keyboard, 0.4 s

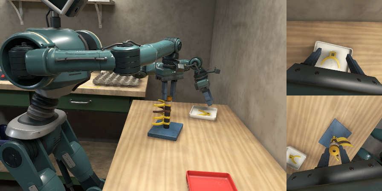R 116 281 1022, 1 100 1, -84 1 -54, 30. L 359 362 1259, 41 90 -13, -30 0 -95, 80. Base. Camera 441, 1 27 96, 100 -4 0

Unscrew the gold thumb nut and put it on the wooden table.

R> q46 x30
